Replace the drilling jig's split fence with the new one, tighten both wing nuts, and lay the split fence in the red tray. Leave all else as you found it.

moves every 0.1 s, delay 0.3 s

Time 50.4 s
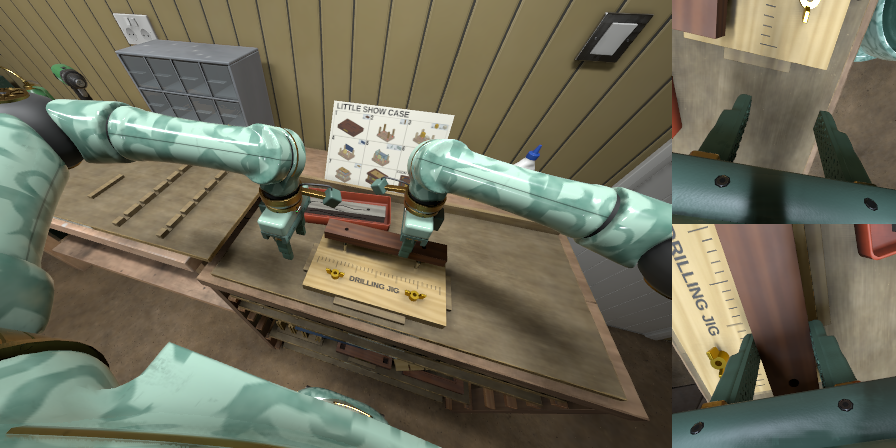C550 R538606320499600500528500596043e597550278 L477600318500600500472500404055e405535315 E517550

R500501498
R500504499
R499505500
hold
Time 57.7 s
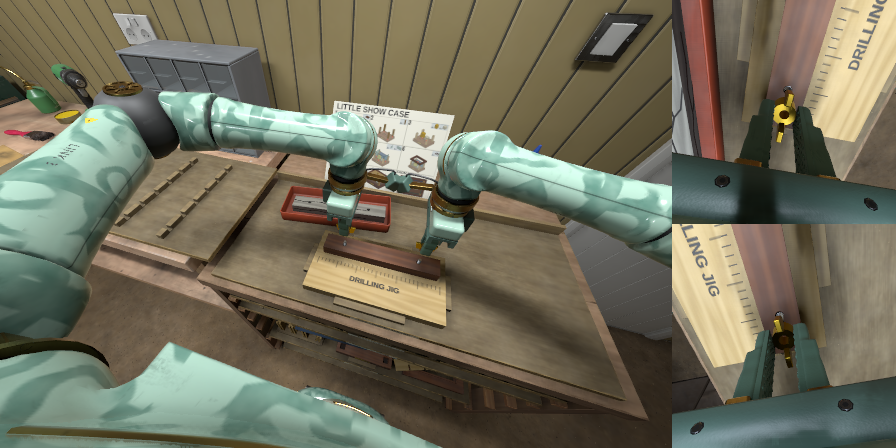C550 R547600317499600500529500596018e605546273 L504601330500600500472500404018e433536324 E517550

R498517496 L499516496
R499514498 L499514498
R500511499 L500511499
R500508499 L500508500
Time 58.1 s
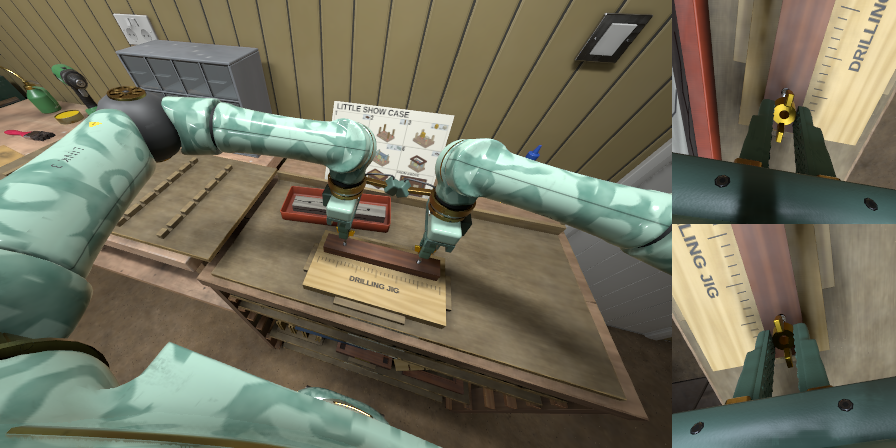C550 R547605316499600500528500596018e605550272 L504605329500600500472500404018e433539324 E517550

R500504499 L500504499
hold
hold
R500504500
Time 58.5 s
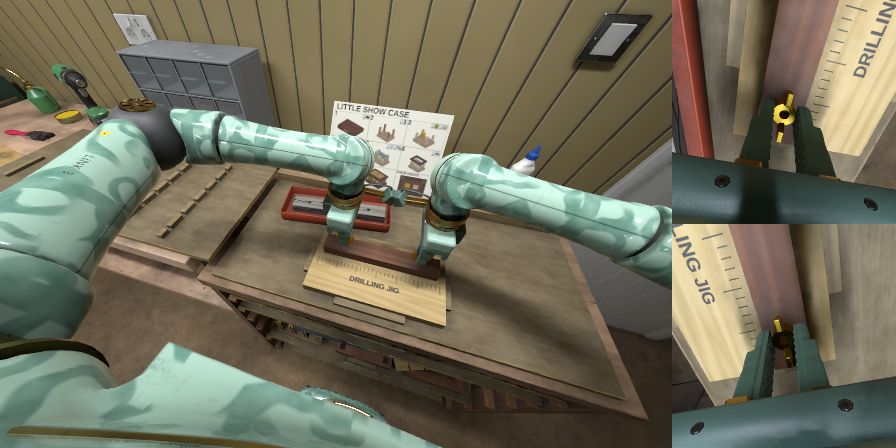C550 R547608316499600500528500596018e605552272 L504610329500600500472501404018e433541324 E517550

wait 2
R499504500
R499504499
R500504498
R501504498
R501504499
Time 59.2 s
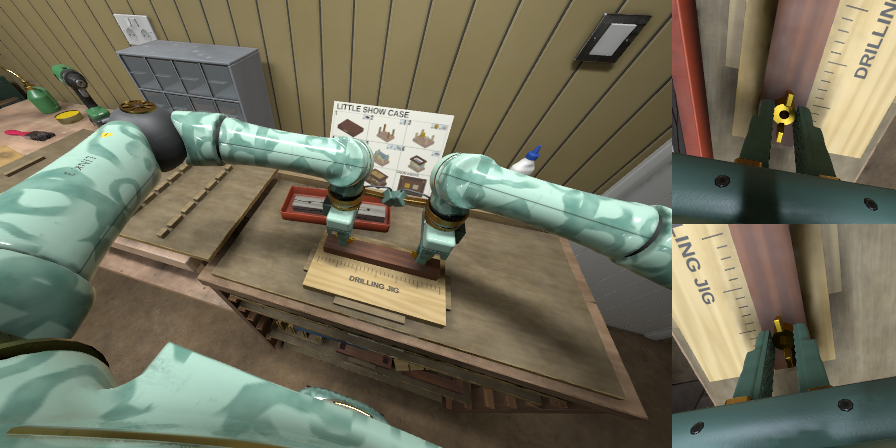C550 R547608316499600500528500596018e604551272 L504610329500600500472501404018e433541324 E517550

hold
hold
R500504499
hold
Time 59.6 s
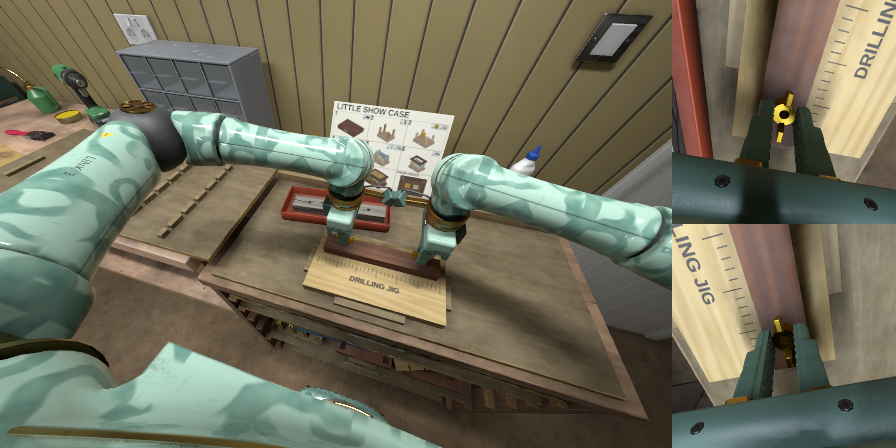C550 R547608316499600500528500596018e605552272 L504610329500600501472501404018e433541324 E517550

hold
R501504500
R501504501
R499504501
R498504500
R499504498
R500504496
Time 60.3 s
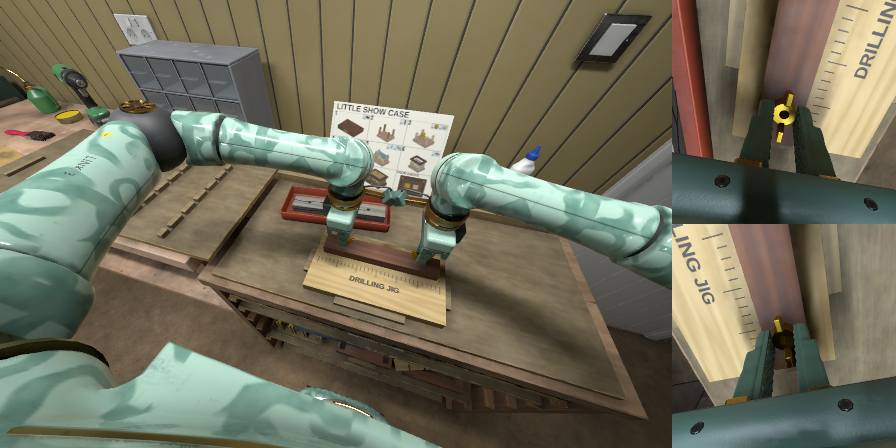C550 R547608317499600500528500596018e604551272 L504610329500600501472501404018e433541324 E517550

R501504497
R503504499
R502504500
R500504500
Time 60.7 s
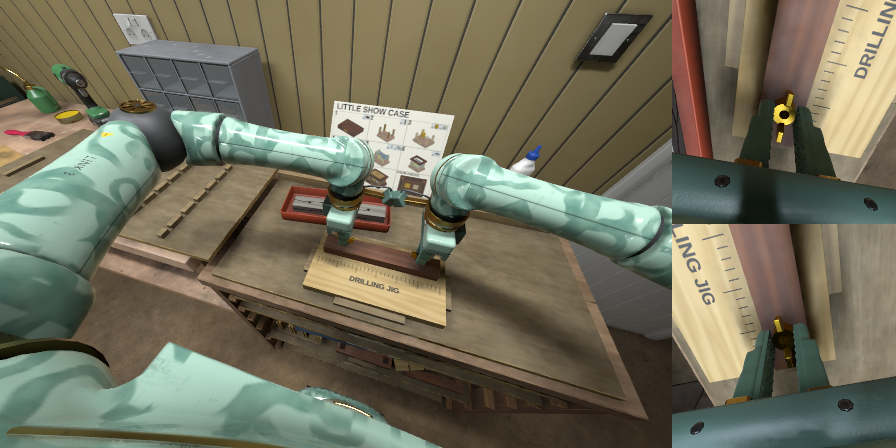C550 R547608316499600501528500596018e605551272 L504610329500600500472501404018e433541324 E517550

hold
hold
hold
hold
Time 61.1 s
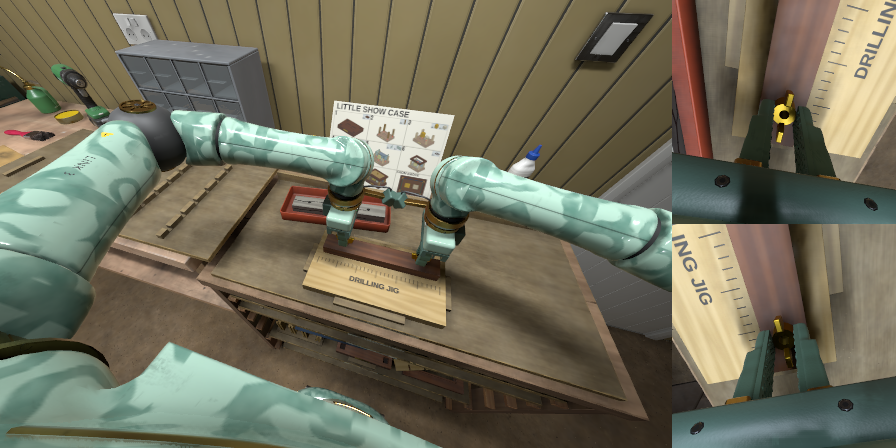C550 R547609316499600500529500596018e604552272 L504610329500600500472500404018e433541324 E517550

R499501499 L500502499
R499504499500500500528 L500504499500500500528
hold
L499501500
hold
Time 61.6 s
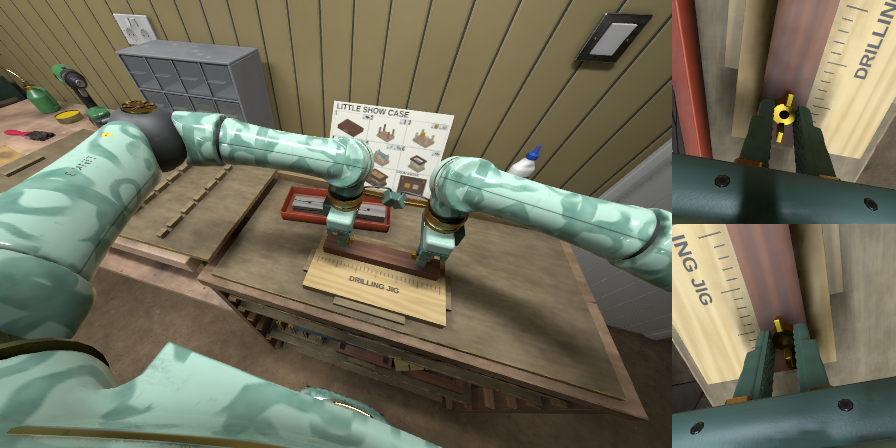C550 R547610316499600500529500596018e604553272 L504611329500600500472500404033e433542324 E517550

hold
hold
hold
hold
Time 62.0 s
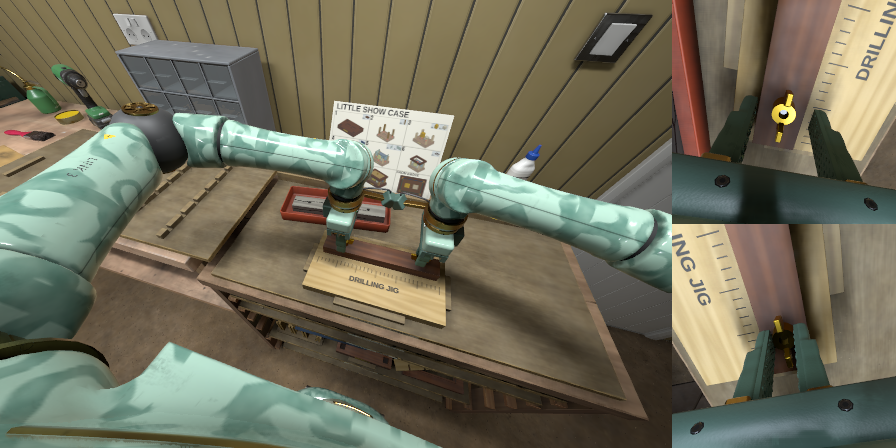C550 R547610316499600500529500596046e604553272 L504611329500600500472500404046e433542324 E517550

R499500502500499500500 L499500501500499500500
R490500510500495500500 L490500510500495500500
R482500520500490500500 L482500520500490500500
R488499527500487500500 L488500528500487500500
R502499528500486500500 L502500528500487500500
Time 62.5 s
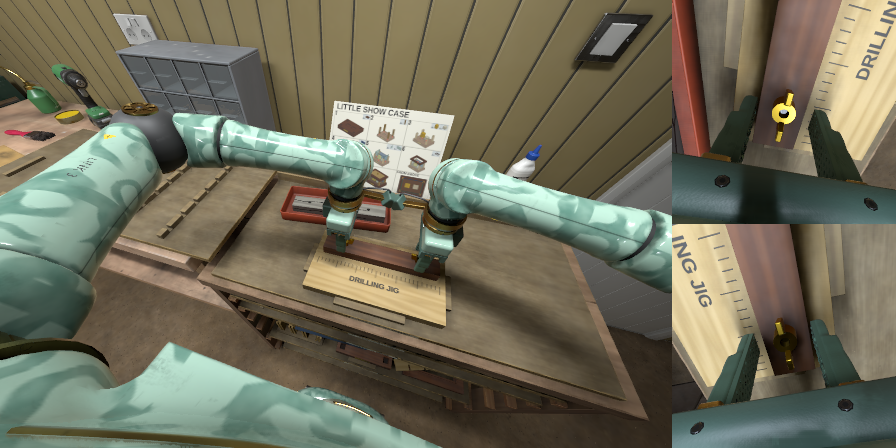C550 R546611317499600500527500596046e602553273 L503611330500600500473500404046e431542324 E517550

R517500518501487500500 L517499518500487500500
R524500506501487500500e510507492 L524499506500487500500
R524500493500487500500 L523500492501486500500
R518500482500487500500 L518500482501486500500
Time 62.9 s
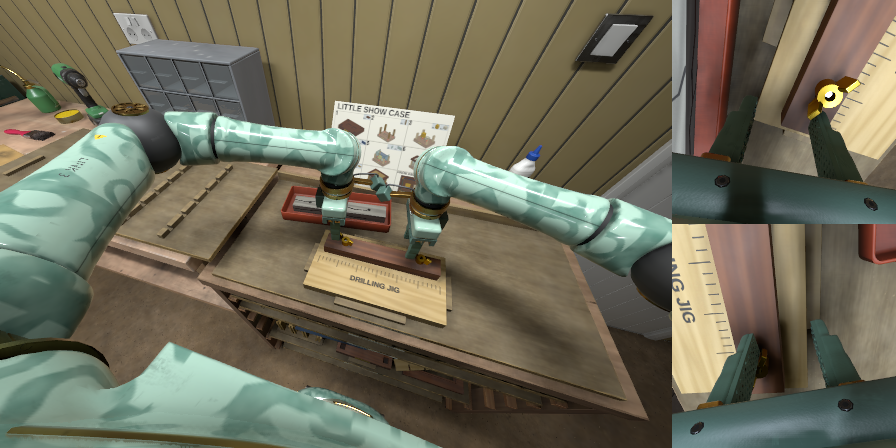C550 R544611328499600499509501600046e597554277 L501611340500600500491500400046e433542324 E517550

R504500476500487500500 L504499475500487500500
R488500473500486500500 L489499472500487500500
R474499479500486500500 L475499479500487500500
R468499490500487500500 L468500490500487500500
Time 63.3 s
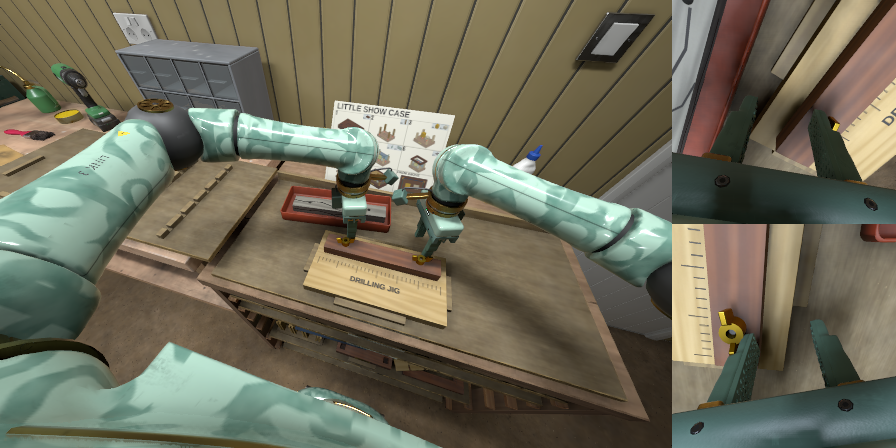C550 R552611322499600500487500599046e603556271 L508611335500600501513501401046e438540324 E517550

R469500506499487500500 L470500506499487500500
R478500519499487500500 L478500519499487500500
R494500523500487500500 L494500524499487500500
R510500521500487500500 L509500522500487500500
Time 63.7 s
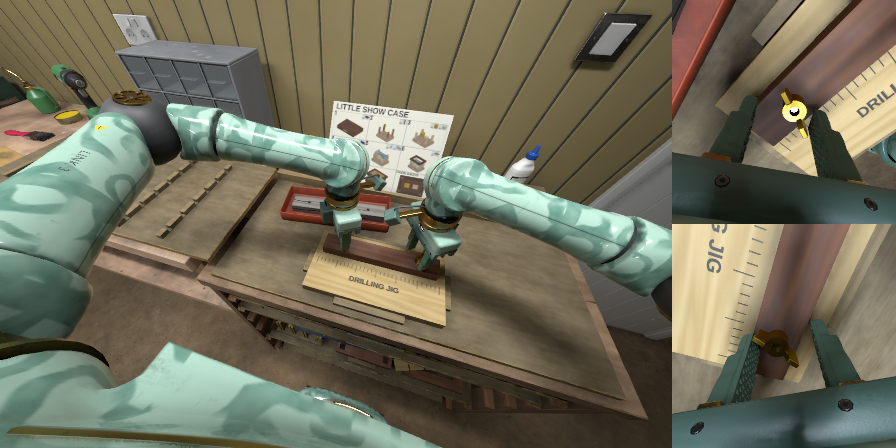C550 R542611318499600500470500595046e598557275 L499611331500600501530501405046e428538323 E517550

R521500514500487500500 L521500514500487500500
R526500506501487500500 L526500505500487500500
R523500490501487500500 L522500489501487500500
R513500475500487500500 L513500475501487500500
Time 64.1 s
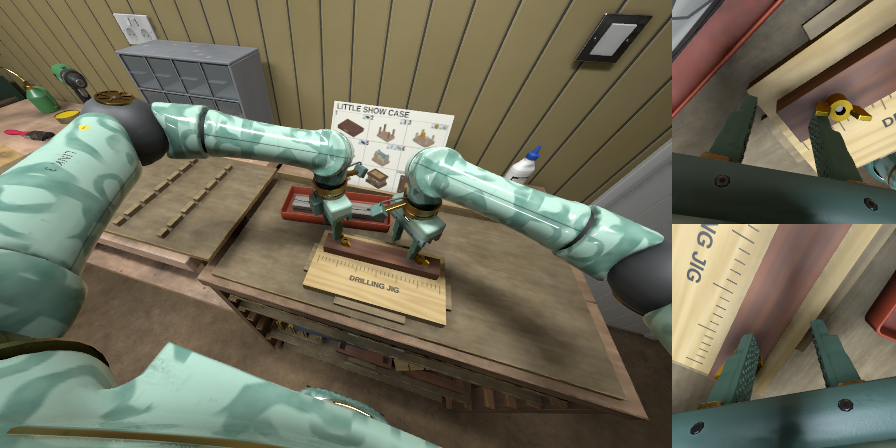C550 R541611326499600499452501588046e595558277 L498611339500600500548500412046e431538324 E517550

R497500470500487500500 L497499470500487500500
R483500473500487500500 L483499473500487500500
R473500483499487500500 L473500483499487500500
R469499494499487500500e481506511 L470500494499487500500
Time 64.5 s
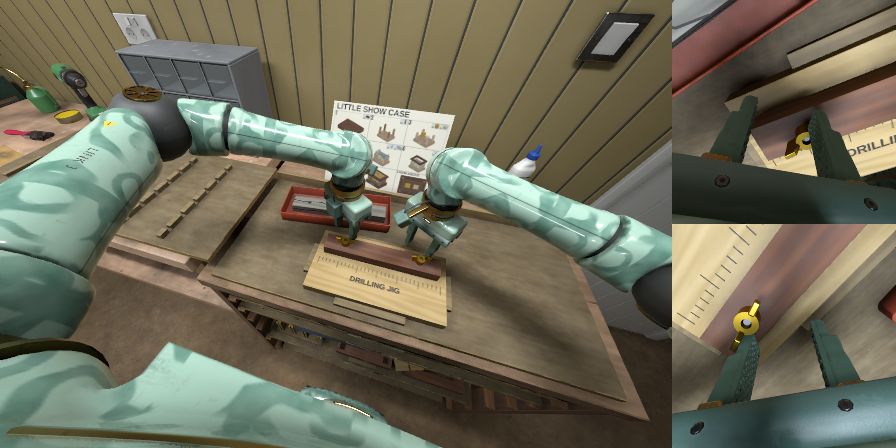C550 R548611321500600500436500577046e602560271 L505612334500600501564501423046e435536324 E517550

R476499509499487500500 L476500509499487500500
R486500520500487500500 L486500520500487500500
R500500524500487500500 L499500525500487501500
R511500521500487500500 L511500522500487501500
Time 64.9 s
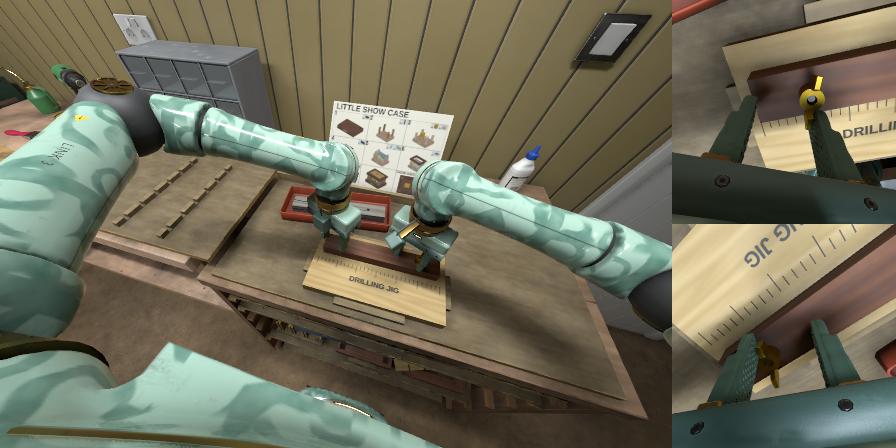C550 R537611317500600499421500561047e596562275 L494612330500600500579500439046e425534323 E517550

R522500510500487500500 L523500511500487500500
R527500496500487500500 L527500496500487500500
R519499481501487501500 L518499480500487500500
R508499473501488500500 L508499472501488500500
